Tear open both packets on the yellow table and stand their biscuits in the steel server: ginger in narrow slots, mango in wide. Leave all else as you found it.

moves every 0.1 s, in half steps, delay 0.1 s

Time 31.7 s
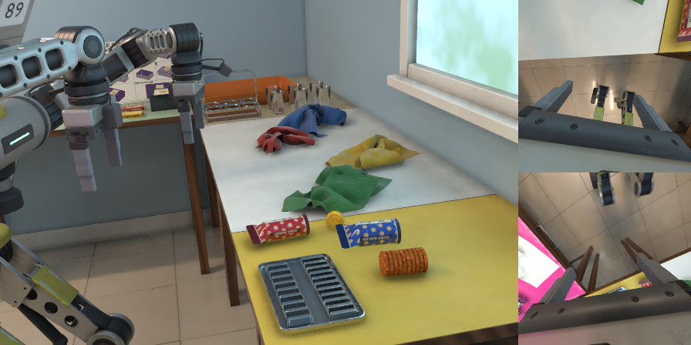C520 R428571464500600500510500599110e384527407 L457579548500600500490500401110e419535609

hold
R500500500500506500500 L499500488
R502502499503514501500 L500502471
R506506498507528503500 L500504440
R512510496511546505500 L501508407
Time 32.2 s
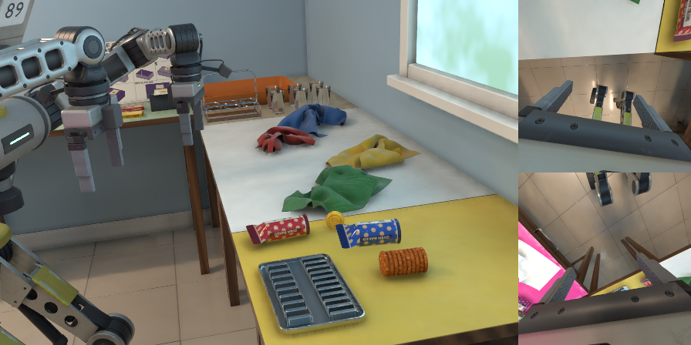C520 R428571464500600501518499598110e384527407 L457580544500600500490500401110e420535607

R515510497511560505500 L500508405
R517510496511566505500e491502494 L500506430e516490443
R515510497512566506500e488500494 L499502464
R515510497513564505500e489504491 L500500486
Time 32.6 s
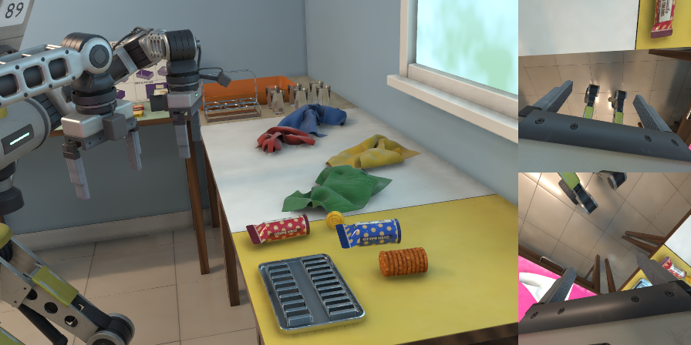C520 R431573463498600510558493581110e384529406 L457581527500600500490500401110e426533593

R518510497512564504500e489506491 L501500497
R518512497512566504500e489506491
R518510495512566504500e488506489
R518510495513566505500e489504491
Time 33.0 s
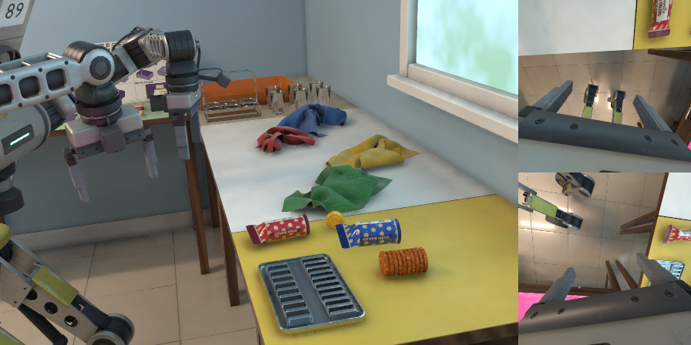C520 R435576462502598519589490544110e381530404 L457581527500600500490500401110e426533591

R518510495512566506500
R518510495511564505500
R518510495512564504500
R518512495513566505500
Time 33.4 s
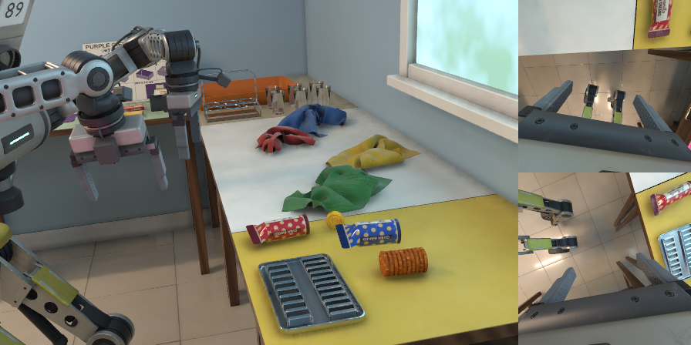C520 R439578461509596525600492497110e379531402 L457581527500600500490500401110e426533592

R518510495512566506500e488498496
R518510495511562505500e487492499
R514508495509550503500
R509506496507534503500
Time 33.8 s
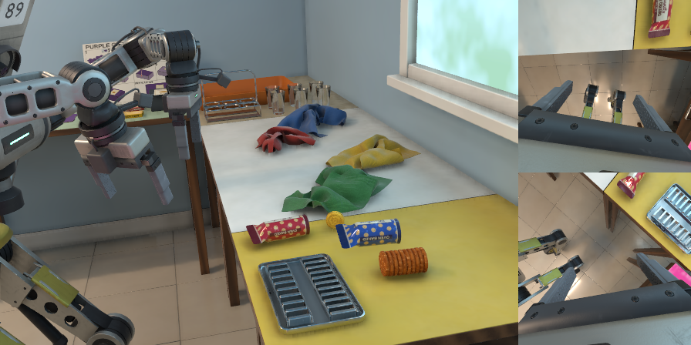C520 R443580460518594528587498452110e376531401 L457581527500600500490500401110e426533592

R506502498503518501500
hold
R500500500500502500500
hold
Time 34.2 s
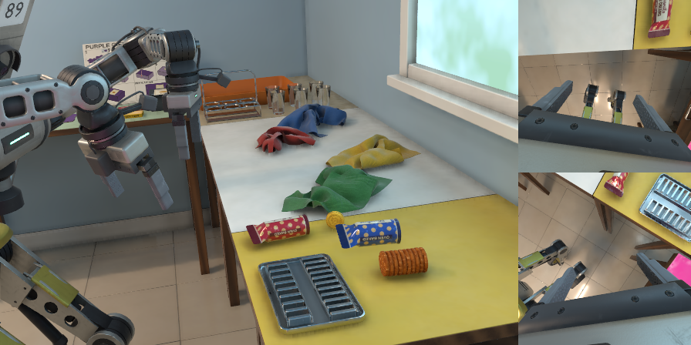C520 R444580460520594528581500441110e376531401 L457581527500600500490500401110e426533592

hold
B500500496
B500500484
B500500469
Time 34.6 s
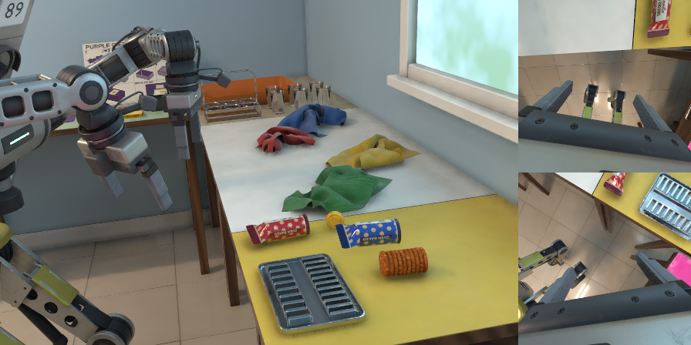C520 R443580459520594527580500440110e375531400 L457581526500600500489500401110e426533591

R499500498 B500500454
L499500498 B500500442
R499500498 L501500497 B500500433
R499500498 B500500429
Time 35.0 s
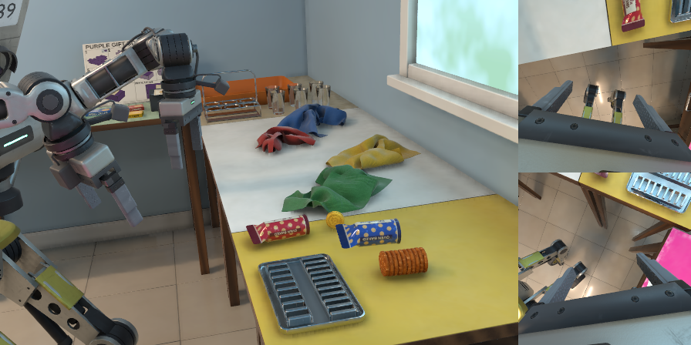C520 R434580445524594524571500429110e360531397 L457581509500600500475500403110e435533580

L499500498 B500500428
B500500431
B500500437
B500500447
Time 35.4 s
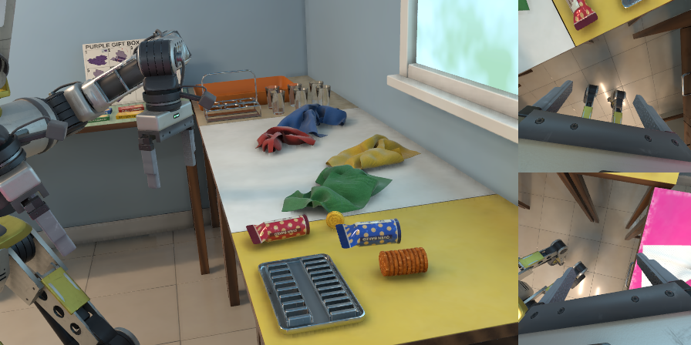C520 R416580428529594519555500416110e334531396 L452581485500600500455500411110e446533559

L501500502 B500500460
B500500475
R501500502
L502500503 B507500499
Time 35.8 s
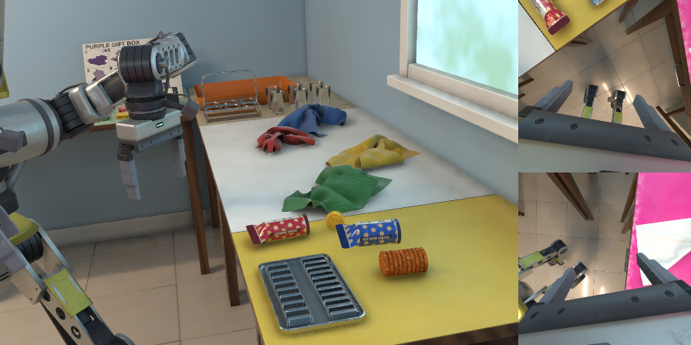C520 R406580420531594516545500411110e319531399 L448581474500600500446500416110e450533546

B517500501
B529500499
B540500499
B549500499
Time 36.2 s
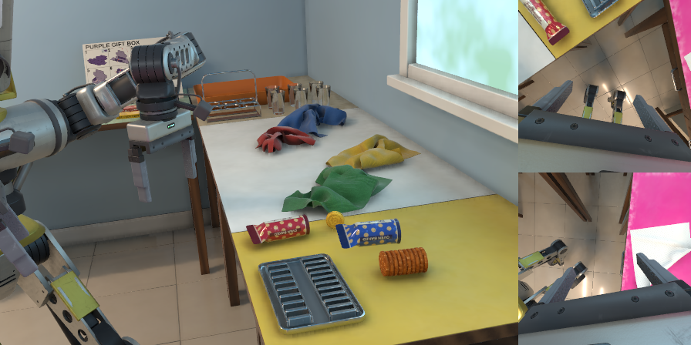C520 R413580416531594515546500411110e324531395 L455581470500600500446500416110e456533543

B556500499
B562500499
B566500499
R503502501 B567500499
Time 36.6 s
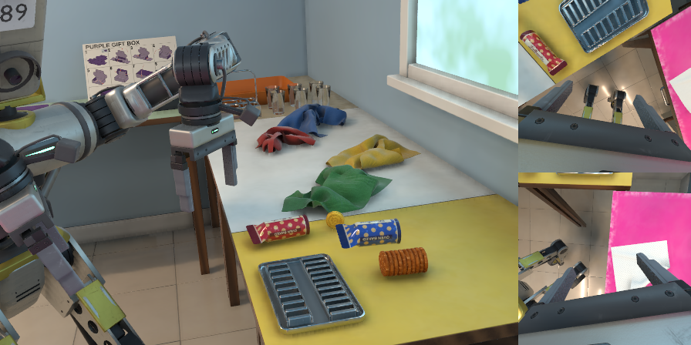C520 R434580403531594515545500411110e343531383 L476581456500600500446500416110e475533530

B567500499
B564500499
B560500499
B554500499
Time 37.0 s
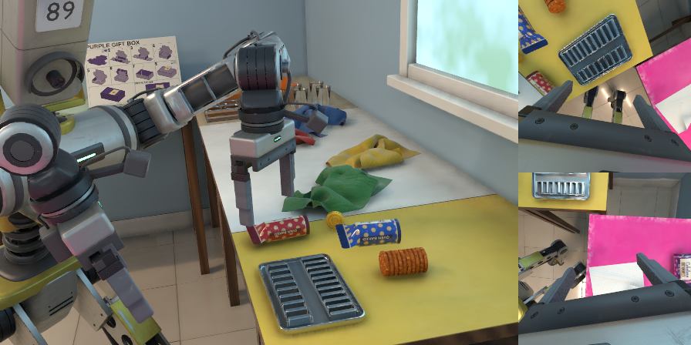C520 R458581387530594515545500411110e367531367 L500581441500600500445500416110e499533514

B546500500
B536500500
B525500500
B514500499
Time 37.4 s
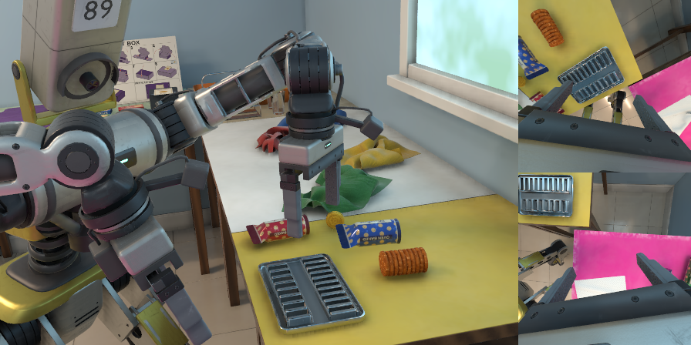C520 R473581377530594515545500411110e384531356 L515581430500600500445500416110e516533503

B505500502
B500500510
B499500522
B500500534
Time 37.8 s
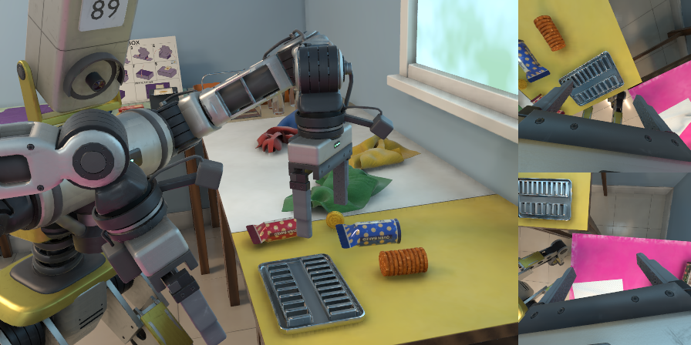C520 R476581377530594516547500412110e388531354 L517581431500600500447500415110e519533502

B500500545
R501500502 L501500502 B500500555
B501500563
R501500502500498500500 B501500570
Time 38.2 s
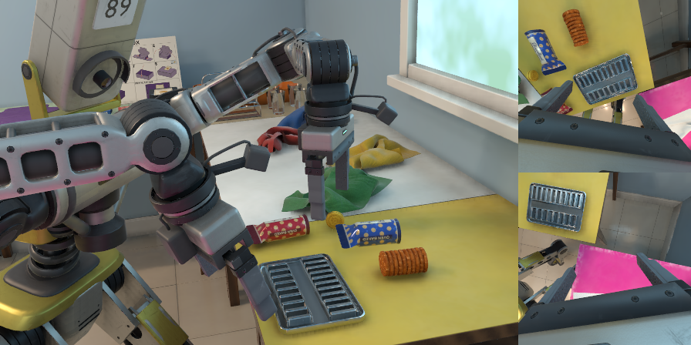C520 R489581387528594520559500419110e403531352 L522581447500600500459500409110e514533516

B500500575
L499500503500498500500 B500500578
B500500579
B500500579
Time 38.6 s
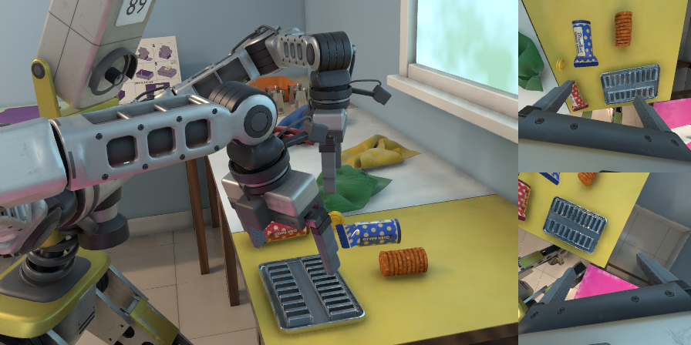C520 R507581407522594526576500435110e430531353 L526581472500600500481500402110e503533537

B500500576
B500500571
B500500564
B500500556
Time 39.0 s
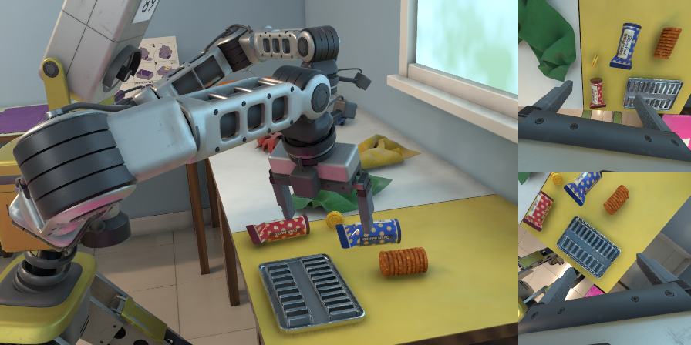C520 R519581429516594530588500453110e457531360 L523581497500600500504500400110e486533556

L501500497 B500500546
B500500536
B500500524
R501500497 B500500512
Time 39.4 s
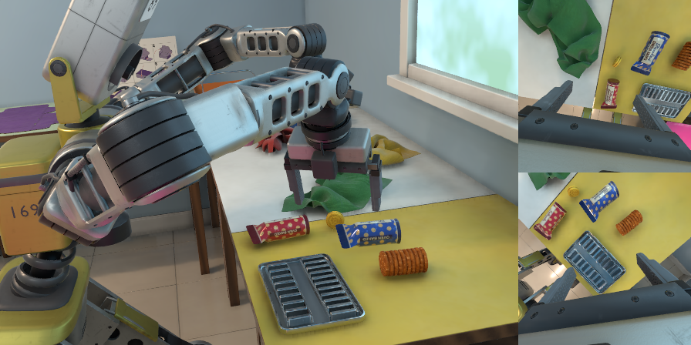C520 R524581443512594532594500465110e473531368 L520581511500600500516500401110e474533566

R501500497500502500500 L501500497500502500500
hold
hold
hold
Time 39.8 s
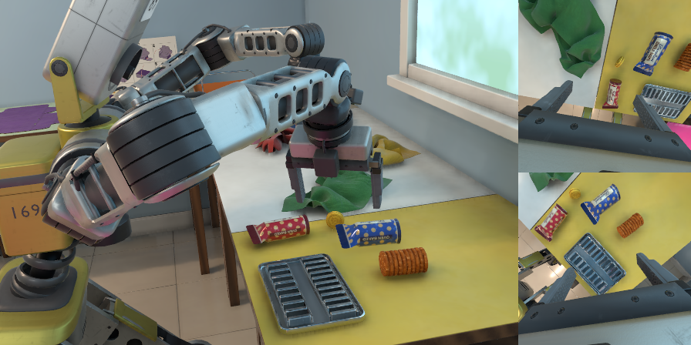C520 R525581444512594532594500465110e475531369 L519581512500600500517500401110e472533567

R510506510498508501460
R524512525495518503460
R547524548490536507463
R568534567487552509500 L501502497499500498479
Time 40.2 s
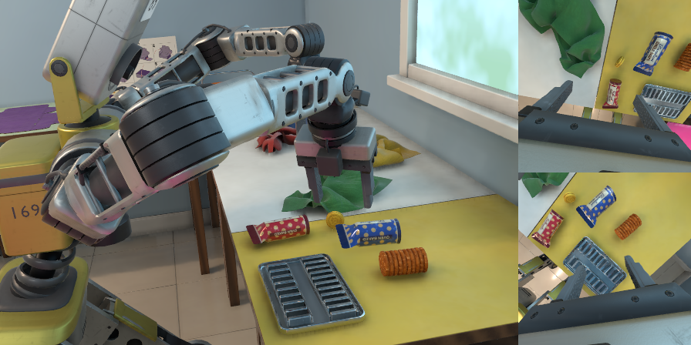C520 R528582448513595528590501456061e477529372 L519581512500600500517500401110e472533567

R579540579485560510500 L501510487502502492500
R582542584486562512500e575500637 L500520471503502483500
R581542585487564514500e569522642 L500540440505504465500
R578542585490562514500 L499554413506508449500
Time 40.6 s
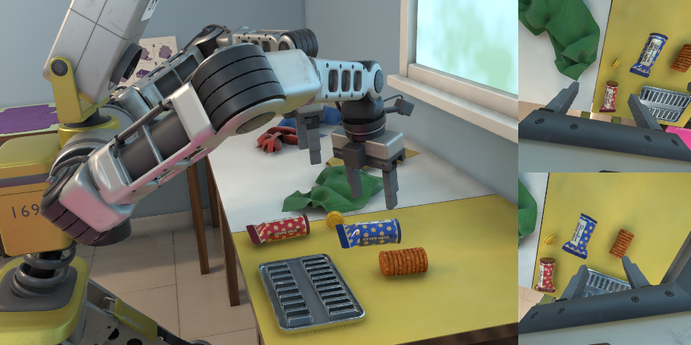C520 R544591465513598512563501422061e492524398 L519584508509600501516500401089e472532566

R567538575492556513500 L498556409507508447500
R554534565495550511500 L501550417505508451500
R535532554497544509500 L510546427503508454500
R498536540497540509500e510544554 L538546442503506459500
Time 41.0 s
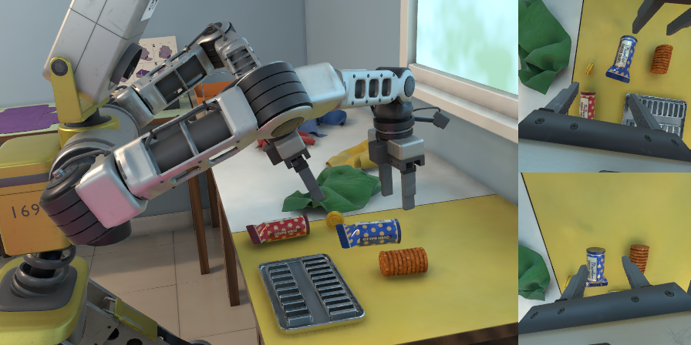C520 R557599480506600502528501404061e502534427 L520596489545589505510500400089e476530557

R467538525497534509500e505520511 L559544462502504464500e521516446
R458530510499522506500 L556532483501504477500
R465518502499510503500 L542516498501502487500
R482508498
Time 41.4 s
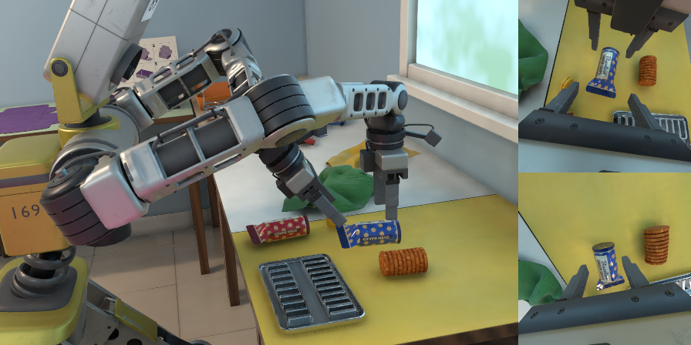C520 R551606484500600500507500400061e503540433 L530604483563578504507500400089e481533546

L507502503
hold
hold
hold
hold
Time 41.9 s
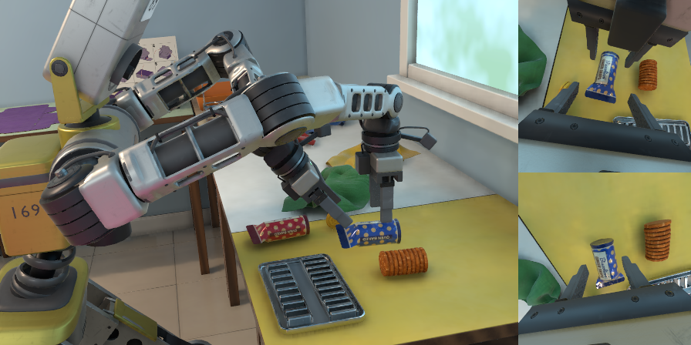C520 R550606484500600500507500400061e503539431 L532604483564577505507500400089e481534545

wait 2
R500512500500502500500 L504512499500502500500
R500526500 L510526500
R499542498500504500500 L513540501498504501500
R499548498500504500500 L513548501499504498500
R500546500500504500500 L508548502500504500500
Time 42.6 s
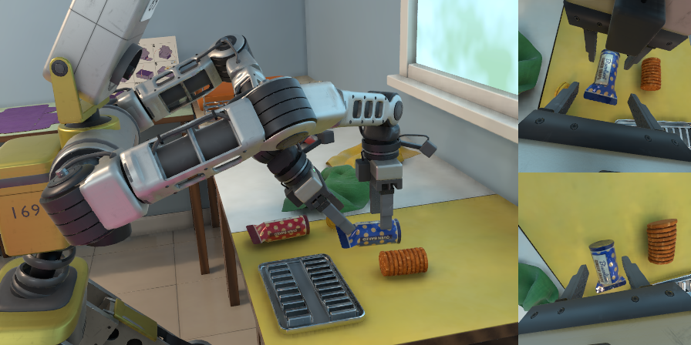C520 R550611484500600500505500400061e503541431 L533609483564577503505500400089e483537546

R500540500 L504540499e508518494
R500530500 L500528500
R500520500 L499520498
R500510500 L500512500
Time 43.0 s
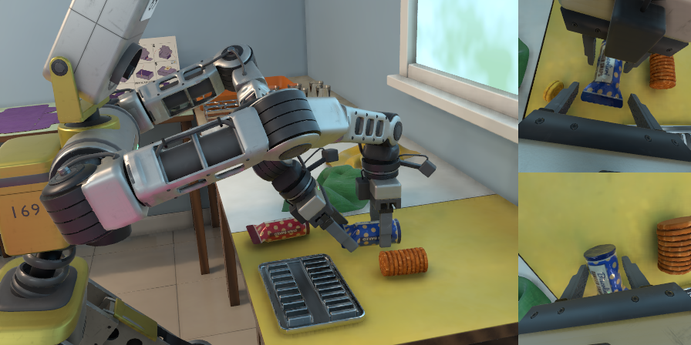C520 R550620484500600500503500400061e505545432 L535617483564577502503500400089e485542545

hold
hold
R500500500500500500496 L500500500500500500460
L500500500500500500460
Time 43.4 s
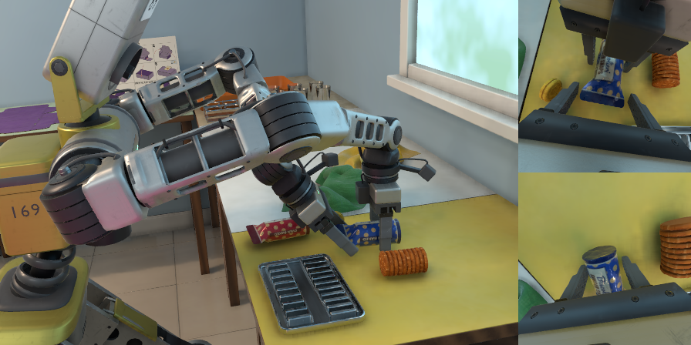C520 R550621484500600500504500400061e505545432 L535619483564577502503500400089e485543544

R500500500500500500496 L500500500500500500460
L500500500500500500490
R500500500502500499496 L500500500500500500490
L500500500500500500490
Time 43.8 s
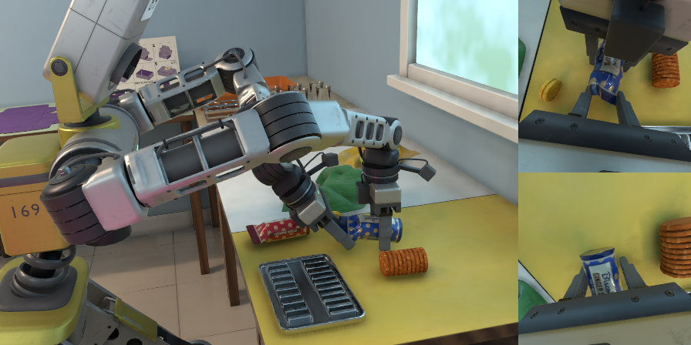C520 R550621484500600500504500400049e505545432 L535619483564577502503500400038e485543544

R500500500500500500496 L500500500500500500485
hold
R498500501500500500496
hold
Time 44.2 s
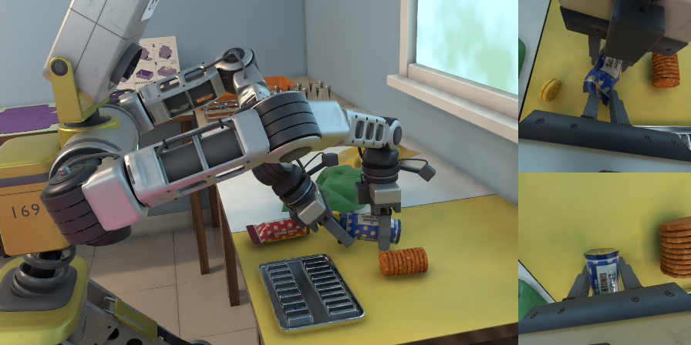C520 R550621484500600500504500400041e505545431 L535619483564577502503500400018e485543544

R500500500500500500496
hold
R500500500500500500496
hold
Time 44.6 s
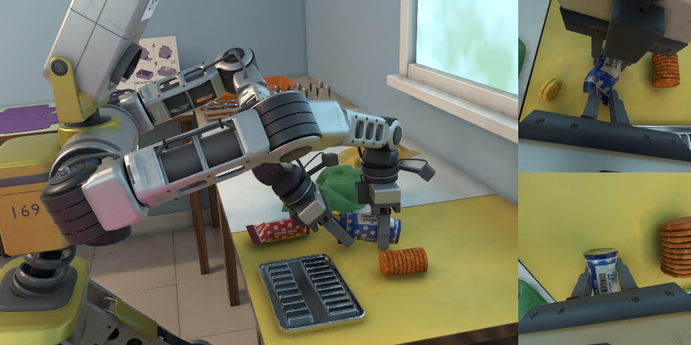C520 R550621484500600500504500400033e505545431 L535619483564577502503500400018e485543544

R500500500500500500496
hold
R500500500500500500496
hold
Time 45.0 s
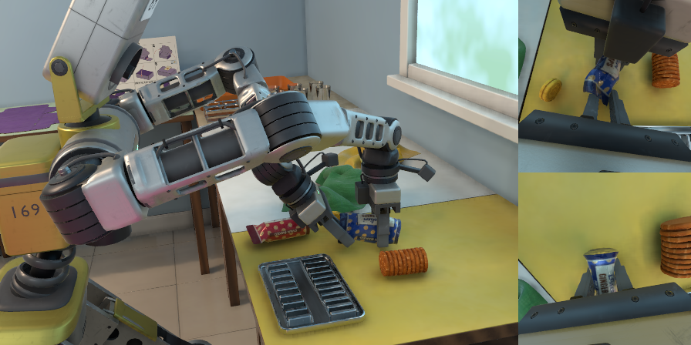C520 R550621484500600500504500400025e505545431 L535619483564577502503500400018e485543544

R500500500500500500496
hold
R500500500500500500496
hold
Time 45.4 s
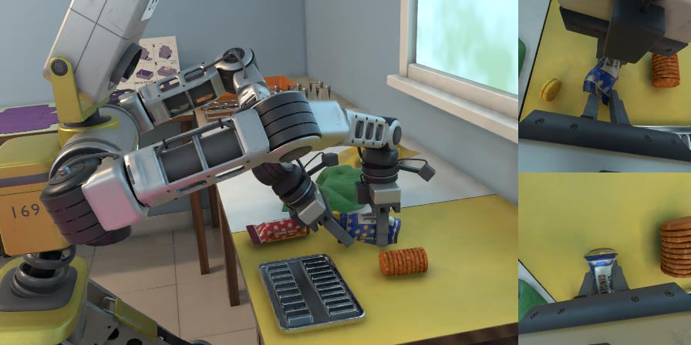C520 R550621484500600500504500400018e505545431 L535619483564577502503500400018e485543544

R500500500500500500496
hold
R500500500500500500496
hold
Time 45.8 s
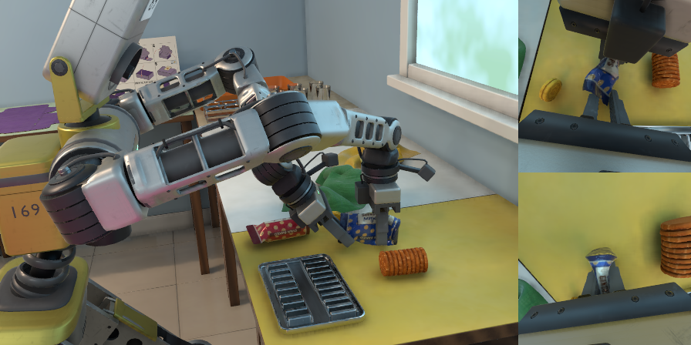C520 R550621484500600500504500400010e505545431 L535619483564577502503500400018e485543544

R500500500500500500497
hold
R500500500500500500497
hold
